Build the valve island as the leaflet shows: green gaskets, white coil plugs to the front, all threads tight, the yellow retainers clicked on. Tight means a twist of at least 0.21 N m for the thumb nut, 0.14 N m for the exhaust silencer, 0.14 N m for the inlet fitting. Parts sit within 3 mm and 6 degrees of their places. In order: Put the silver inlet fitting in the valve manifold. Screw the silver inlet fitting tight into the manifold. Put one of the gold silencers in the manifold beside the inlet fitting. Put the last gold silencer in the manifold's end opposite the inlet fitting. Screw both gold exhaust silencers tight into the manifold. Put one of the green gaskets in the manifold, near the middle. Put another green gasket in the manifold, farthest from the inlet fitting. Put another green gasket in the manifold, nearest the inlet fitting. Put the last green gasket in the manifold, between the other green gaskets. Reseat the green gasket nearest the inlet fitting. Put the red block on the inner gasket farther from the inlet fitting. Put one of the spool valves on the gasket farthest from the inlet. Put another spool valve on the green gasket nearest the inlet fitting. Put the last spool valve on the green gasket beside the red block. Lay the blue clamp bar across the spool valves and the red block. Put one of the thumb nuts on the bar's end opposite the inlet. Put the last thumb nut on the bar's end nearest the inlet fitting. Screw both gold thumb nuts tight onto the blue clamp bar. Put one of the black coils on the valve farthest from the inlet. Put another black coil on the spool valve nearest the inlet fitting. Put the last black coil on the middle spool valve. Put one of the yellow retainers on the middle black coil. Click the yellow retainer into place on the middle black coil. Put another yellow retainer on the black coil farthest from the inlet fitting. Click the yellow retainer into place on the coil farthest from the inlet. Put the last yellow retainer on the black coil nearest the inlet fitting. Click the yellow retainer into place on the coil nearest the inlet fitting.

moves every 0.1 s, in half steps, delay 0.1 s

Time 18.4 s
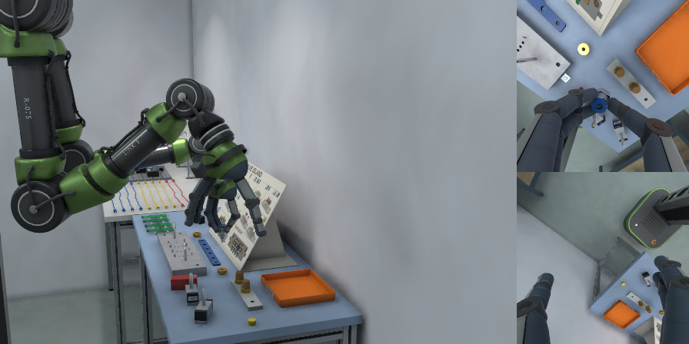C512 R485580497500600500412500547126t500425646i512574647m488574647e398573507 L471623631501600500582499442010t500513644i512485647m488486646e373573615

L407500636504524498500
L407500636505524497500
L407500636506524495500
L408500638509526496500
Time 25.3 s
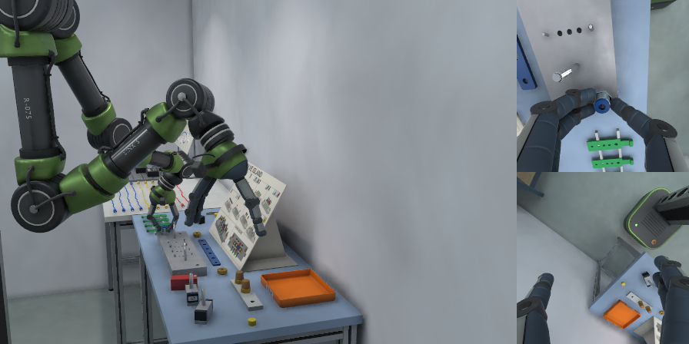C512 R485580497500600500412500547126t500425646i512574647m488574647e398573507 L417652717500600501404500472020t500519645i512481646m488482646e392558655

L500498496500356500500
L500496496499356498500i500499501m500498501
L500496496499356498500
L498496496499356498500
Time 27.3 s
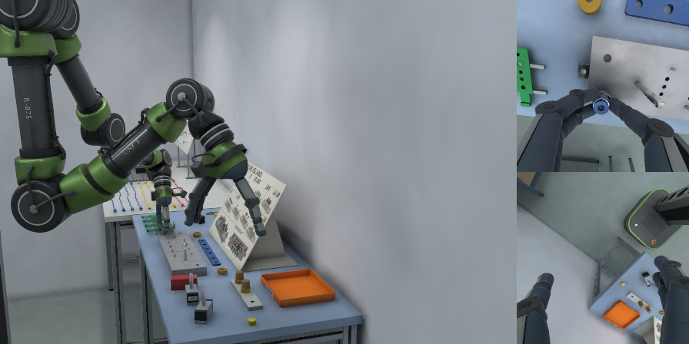C512 R485580497500600500412500547126t500425646i512574647m488574647e398573507 L417652716500600500522500403011t500515645i512487646m488486646e385557662

L495496498501616502500t500482492m500514494
L496496500501620502500t500481491i500515494m500515494
L496496500501620502500
L496496502498620501500
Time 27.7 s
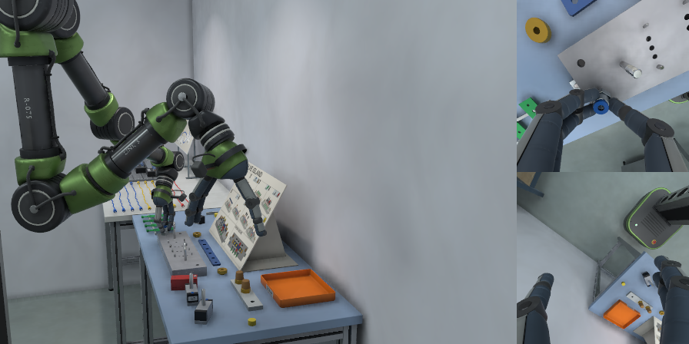C512 R485580497500600500412500547126t500425646i512574647m488574647e398573507 L417652716500600501454501411011t500514644i512487646m488486646e391554664

L496496502499620503500
L496498502501620502500
L497498504501622502500
L497498504501622502500
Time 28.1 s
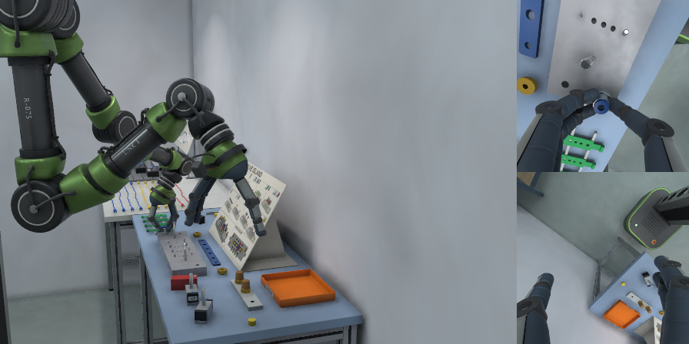C512 R485580497500600500412500547126t500425646i512574647m488574647e398573507 L416652716501600500407501465011t500514644i512487646m488486646e392558656

L497498504501614502500
L497496504501580502500t500482492
hold
L498498501503512501500
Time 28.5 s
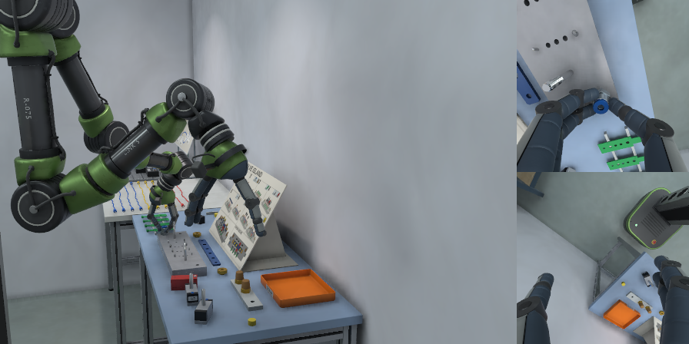C512 R485580497500600500412500547126t500425646i512574647m488574647e398573507 L416652717500600499401500517011t500514644i512486647m488486646e389563648

hold
hold
L497498499500500500500t500484493i500514494
hold
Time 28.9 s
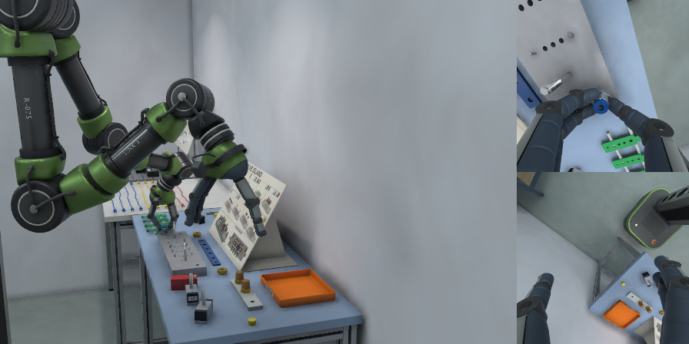C512 R485580497500600500412500547126t500425646i512574647m488574647e398573507 L416652717500600500402500518011t500514644i512486646m488486646e389563647

hold
hold
L498498501500496500500t500486494i500512495m500513495
Lt500494498i500505498m500505498
L498498501502494499500t500501500i500499500m500499500
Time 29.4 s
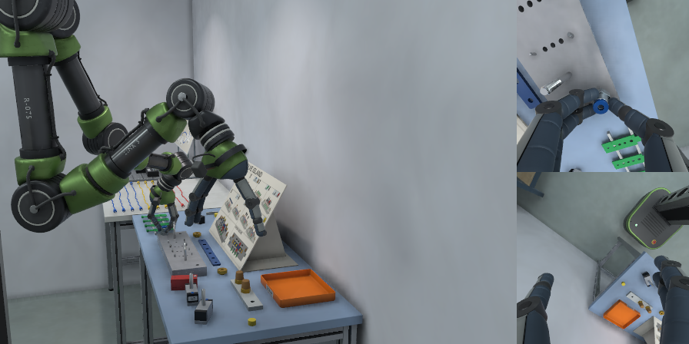C512 R485580497500600500412500547126t500425646i512574647m488574647e398573507 L416652717500600500402500518011t500514644i512486646m488485646e389563648

L500498500503486501500t500502500i500498500m500498500
L500498500502448499500t500503500i500497500m500497500
L501498497500404500500t500504500i500496500m500497500
L499498498499370498500m500497500
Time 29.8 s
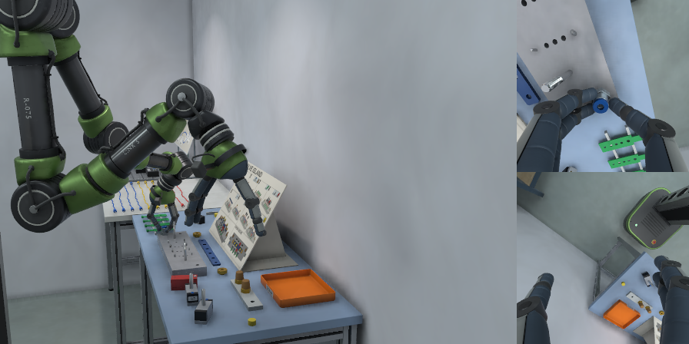C512 R485580497500600500412500547126t500425646i512574647m488574647e398573507 L416652717500600501400500502017t500517645i512484647m488483647e391561652

L500498496500358500500i500496500
L499498494500354500500t500502500m500498500
L499496494497354499500
L499496494497356499500
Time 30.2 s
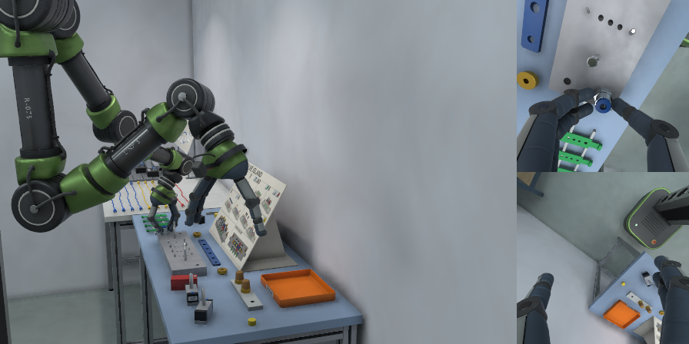C512 R485580497500600500412500547126t500425646i512574647m488574647e398573507 L417653717500600502432501427023t500520645i512480647m488480647e392554663

L499496494498356496500t500501501
L500498496499356498500
L500498496498362496500
L501498497498402496500
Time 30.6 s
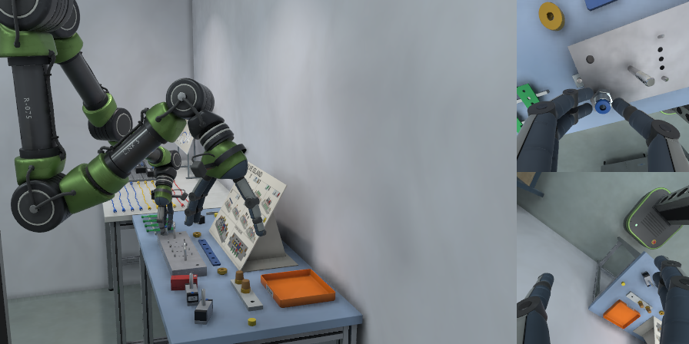C512 R485580497500600500412500547126t500425646i512574647m488574647e398573507 L417652717499600501511501401025t500521646i512479647m488479647e385557662

L500498496
hold
hold
hold
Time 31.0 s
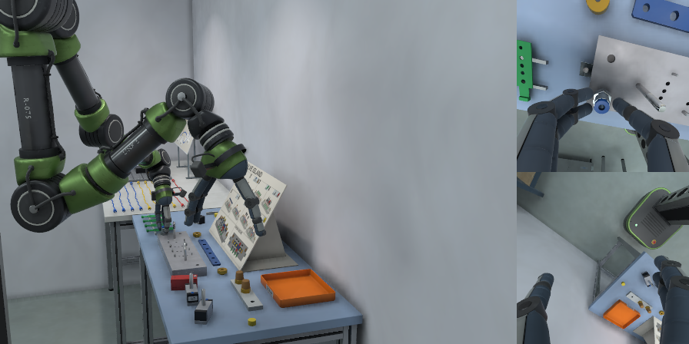C512 R485580497500600500412500547126t500425646i512574647m488574647e398573507 L417652717500600500542500409025t500521646i512479647m488479647e383559659

L498498496t500495500i500505500m500505500
Lt500494500
L498498496500502500500t500494500i500505500m500505500
Lt500495500i500505500m500506500
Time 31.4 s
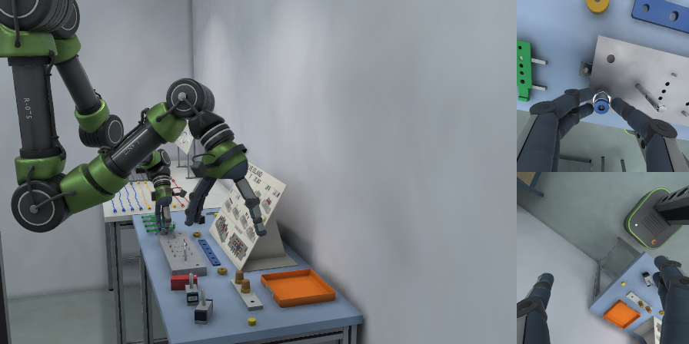C512 R485580497500600500412500547126t500425646i512574647m488574647e398573507 L417652716500600500542500409017t500517646i512483647m488483647e383559659

Lt500496498i500503499m500503499
L499498498500510500500t500491496i500506498m500506498
L499498498500548500500t500486493i500510495m500510495
L497498499500592500500t500487494i500509496
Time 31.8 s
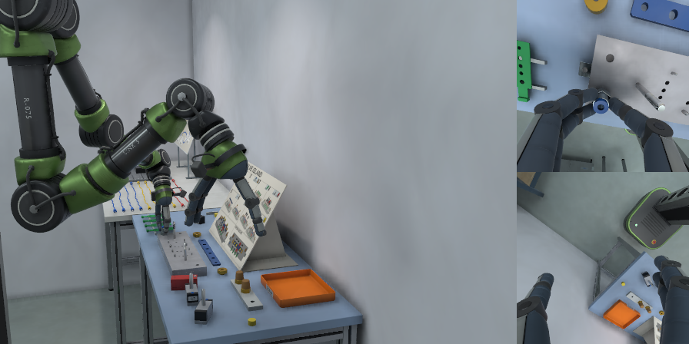C512 R485580497500600500412500547126t500425646i512574647m488574647e398573507 L417652716500600500538500408011t500514645i512486646m488486647e384558660

L497496499500626500500t500487494i500510496m500510496
L497496499500640500500t500485493i500512495m500512495
L497496499500644500500t500483492i500513495m500513495
L496496500499646503500t500482492
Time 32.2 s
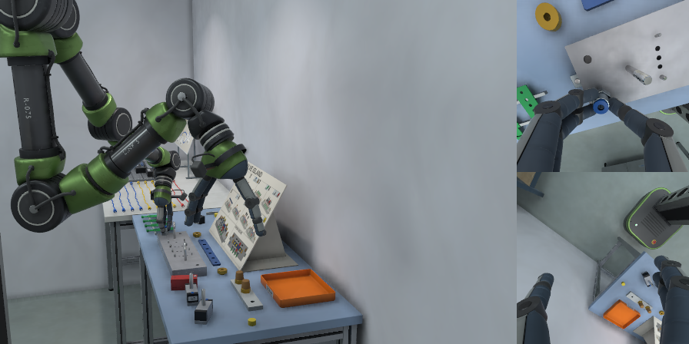C512 R485580497500600500412500547126t500425646i512574647m488574647e398573507 L416653716501600501467501405010t500514644i512486646m488486646e391554664

L496496502499646503500m500514494
L498496501501646502500
L498496501501646502500
L498496501501638502500
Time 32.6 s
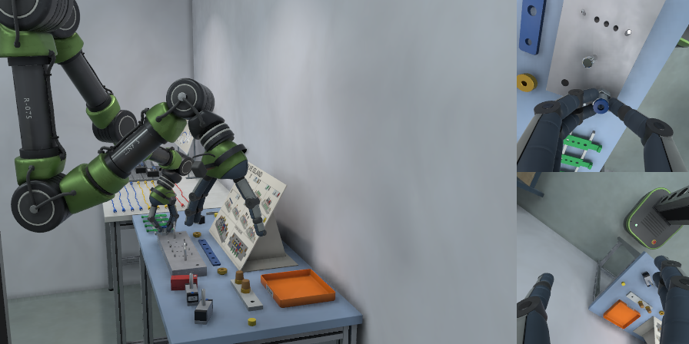C512 R485580497500600500412500547126t500425646i512574647m488574647e398573507 L416653717501600500407501464010t500513644i512486646m488486646e392559655

L498496501501598502500
L498496501501552502500
Lt500484492
hold
